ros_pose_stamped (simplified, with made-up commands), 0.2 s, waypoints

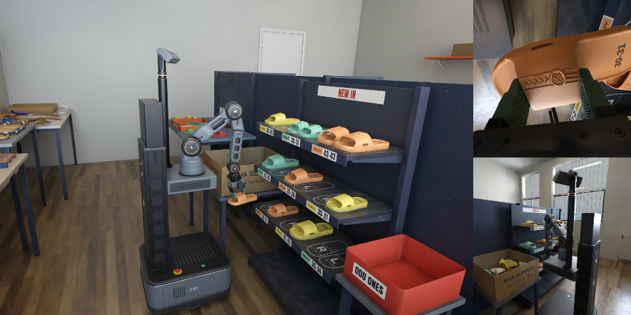R 338 -66 630, 21 -3 -98, 95 23 20, 62. Base. Camera -403 -1671 1375, 39 88 -27, 92 -40 3
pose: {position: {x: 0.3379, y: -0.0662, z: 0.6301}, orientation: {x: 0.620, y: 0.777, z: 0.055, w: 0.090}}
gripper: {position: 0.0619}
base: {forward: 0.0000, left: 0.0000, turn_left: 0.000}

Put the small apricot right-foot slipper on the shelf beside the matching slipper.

pose: {position: {x: 0.3432, y: -0.0545, z: 0.5936}, orientation: {x: 0.690, y: 0.707, z: 0.105, w: 0.115}}
gripper: {position: 0.0521}
